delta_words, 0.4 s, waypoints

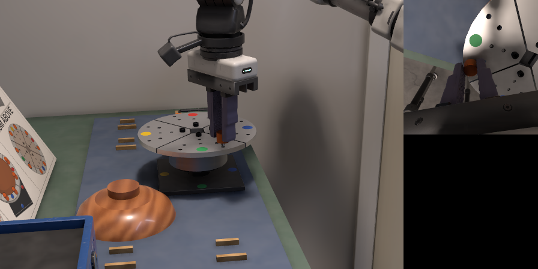R 24 325 889, 0 100 0, -62 0 78, 19. Camera 446, -1 35 94, 100 3 0

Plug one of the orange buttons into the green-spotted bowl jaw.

R down 10 close 9
